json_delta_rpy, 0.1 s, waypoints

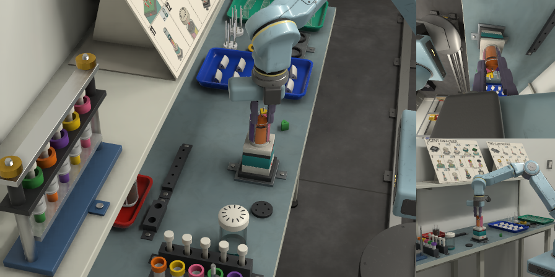R 470 313 168, 0 0 -100, 94 33 0, 20. Camera 310 1399 1001, 19 -75 -63, -97 -25 0

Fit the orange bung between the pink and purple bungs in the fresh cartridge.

{"arm": {"position": {"x": 0.0, "y": 0.0, "z": -6.0}, "rotation": {"roll": -0.4, "pitch": 0.0, "yaw": -0.6}, "grip": 0.23}}
